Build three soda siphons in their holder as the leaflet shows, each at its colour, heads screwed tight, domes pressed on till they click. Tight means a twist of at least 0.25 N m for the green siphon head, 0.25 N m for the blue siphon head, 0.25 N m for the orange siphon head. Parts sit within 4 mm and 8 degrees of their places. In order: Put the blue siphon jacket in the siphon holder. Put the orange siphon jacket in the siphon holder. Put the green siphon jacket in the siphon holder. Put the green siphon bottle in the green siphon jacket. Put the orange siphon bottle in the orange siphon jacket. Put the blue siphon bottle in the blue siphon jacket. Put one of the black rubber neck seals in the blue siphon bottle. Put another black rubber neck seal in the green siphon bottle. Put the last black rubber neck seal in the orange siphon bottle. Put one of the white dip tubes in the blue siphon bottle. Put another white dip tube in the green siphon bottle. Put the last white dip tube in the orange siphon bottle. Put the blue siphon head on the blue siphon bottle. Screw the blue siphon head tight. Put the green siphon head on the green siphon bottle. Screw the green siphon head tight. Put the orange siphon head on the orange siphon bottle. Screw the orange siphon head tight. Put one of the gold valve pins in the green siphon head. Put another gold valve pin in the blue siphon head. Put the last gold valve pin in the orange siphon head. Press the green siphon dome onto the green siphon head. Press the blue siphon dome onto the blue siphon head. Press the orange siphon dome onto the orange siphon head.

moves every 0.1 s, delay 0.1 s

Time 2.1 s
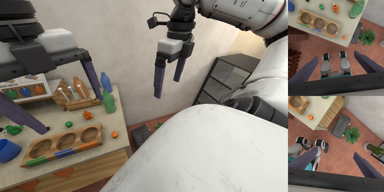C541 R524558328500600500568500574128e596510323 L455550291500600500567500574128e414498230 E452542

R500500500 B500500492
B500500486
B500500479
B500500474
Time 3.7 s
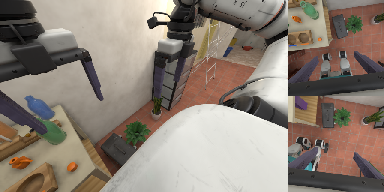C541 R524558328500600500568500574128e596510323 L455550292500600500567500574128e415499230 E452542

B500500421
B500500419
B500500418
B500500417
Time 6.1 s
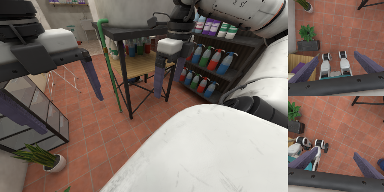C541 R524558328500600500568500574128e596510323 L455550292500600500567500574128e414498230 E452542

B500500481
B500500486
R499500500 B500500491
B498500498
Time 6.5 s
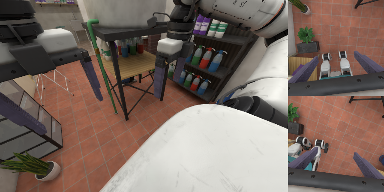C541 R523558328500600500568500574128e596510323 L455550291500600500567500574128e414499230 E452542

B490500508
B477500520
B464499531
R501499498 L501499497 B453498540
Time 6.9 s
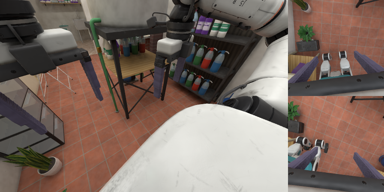C541 R523558328500600500568500574128e596510323 L455550291500600500567500574128e413498232 E452542

B445498546
B441498550
B441497550
R500500500 B445497547
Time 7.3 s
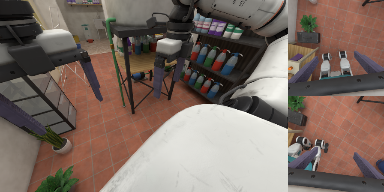C541 R523558328500600500568500574128e596509323 L454550291500600500567500574128e414499230 E452542

B453498541
B463499532
B475499521
B489499510
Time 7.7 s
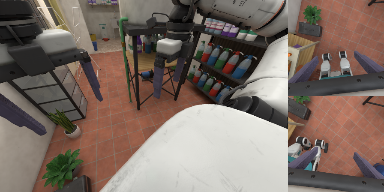C541 R523558328500600500568500574128e595509323 L454550291500600500567500574128e413499232 E452542

R500501501
L499501503
hold
hold
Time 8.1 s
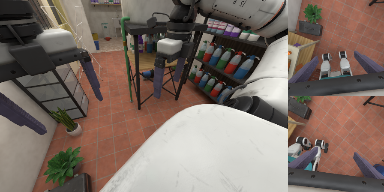C541 R523558328500600500568500574128e596510322 L455550292500600500567500574128e414499230 E452542

L500500499
hold
hold
hold
E503500
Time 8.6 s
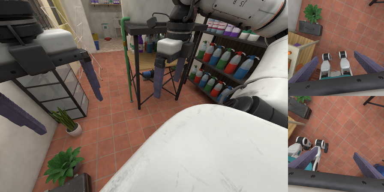C541 R523558328500600500568500574128e596510323 L454550291500600500567500574128e414499230 E452542

E516499
E538499
E564498
E590497
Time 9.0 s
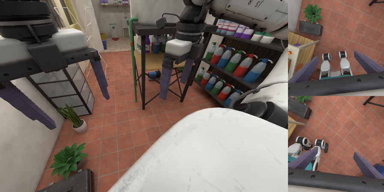C541 R536558324500600500577500564128e608510309 L463550297500600500577500564128e415499242 E460542

E615496
E636496
E652495
E664495
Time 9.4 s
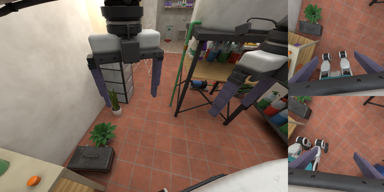C540 R575559297500600500598500522128e631510251 L497551306500600500598500522128e429499279 E487541

E671495
E673495
E669494
E659495
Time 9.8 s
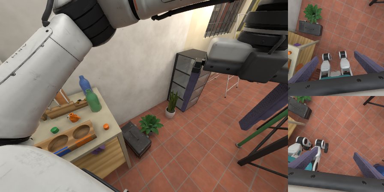C539 R599559218500600500581500442128e603511145 L555551282500600500581500442128e489500315 E535540

E645495
E626496
E603497
E577498
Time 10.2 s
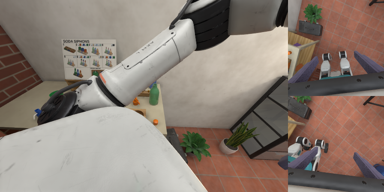C538 R576560164500600500535500406128e538511102 L575552242500600500535500406128e538500306 E569539

E549498
hold
hold
hold
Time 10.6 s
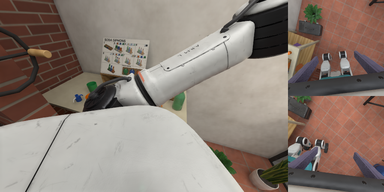C537 R564560152500600500519500402128e517511097 L576552230500600500519500402128e550500299 E579538

hold
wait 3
L501500499499500500500
L503498496495498502500
L508496492489495505500
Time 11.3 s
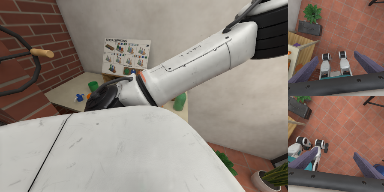C537 R564560152500600500519500402128e516511097 L576552229500600498519499402128e551500298 E579538

L515493489483492508500
L524489488476489510500e509527518
L534485490470485512500e509535524
L546483498466480514500e508540526
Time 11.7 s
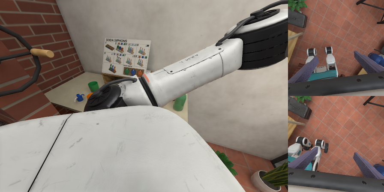C537 R564560152500600500519500402128e516511097 L586546223488591462539469413128e554512307 E579538

L559483510464476516500e504544528
L570487527463472516500e501546529
L578496547464468516500e496550530
L580508566466466516500
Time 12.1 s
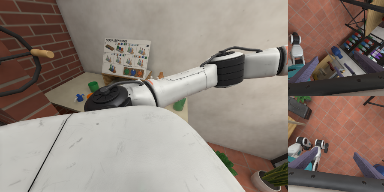C537 R564560152500600500519500402128e516511097 L616541235496554416577448463128e554532319 E579538

L577522583469465516500
L568534593474465515500
L554543596479466513500
L539546592483470512500
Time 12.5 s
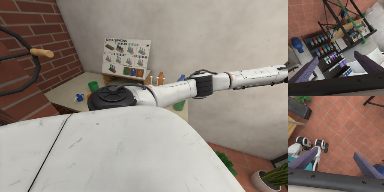C537 R564560152500600500519500402128e516511097 L643552269530523407591462520128e550546327 E579538

L525544581487475510500
L515536562491481507500
L507524539495488504500
L503511517498494502500
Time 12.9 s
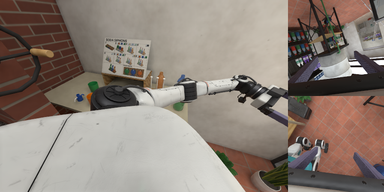C537 R564560152500600500519500402128e516511097 L653571302558512420581482556128e542559334 E579538

L501503504
hold
hold
hold
L502496500498499500500
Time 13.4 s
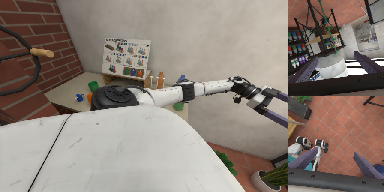C537 R564560152500600500519500402128e516511097 L654572303560513421580483557128e542559335 E579538

L506489500493497500500
L511480500486495500500
L516470504478492501500
L520463511471490501500
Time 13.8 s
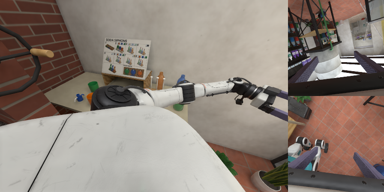C537 R564560152500600500519500402128e516511097 L658563304566497425575496566128e542561333 E579538

L521459521464489502500
L521461533457488504500
L519467548451488505500
L516480561446488505500e501522482
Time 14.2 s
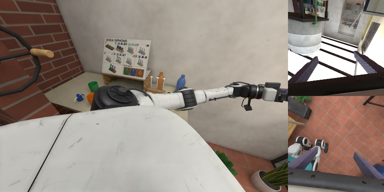C537 R564560152500600500519500402128e516511097 L666548315577465446564537568128e543565330 E579538

L512499573442489506500e500523479
L506521580438491507500
L500543580436492506500
L495564574436493505500
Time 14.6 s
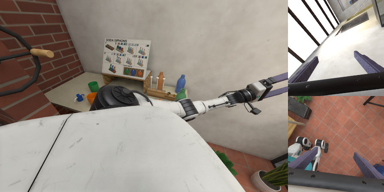C537 R564560152500600500519500402128e516511097 L671551348586449501550585517128e543574322 E579538

L490581563438494504500
L485591549441494502500
L482594534444494501500
L481590520450495500500
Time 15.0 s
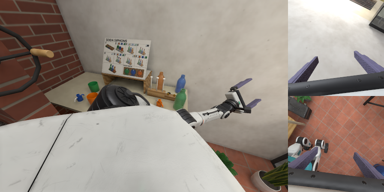C537 R564560152500600500519500402128e516511097 L665587373586476545547568444128e541583315 E579538

L481580509458495499500
L483567501465495499500
L487551497473496499500
L491534497482497499500
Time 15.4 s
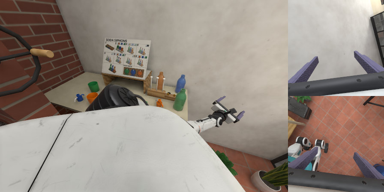C537 R564560152500600500519500402128e516511097 L657622376583509556553520418128e538590308 E579538

L496517498491498500500
L499506499
L500500501
hold
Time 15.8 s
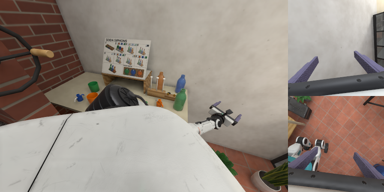C537 R564560152500600500519500402128e516511097 L656626375582513556555513417128e538590307 E579538

hold
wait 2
L501494502500499498500
L504479507498497493500
L507456515494493486500
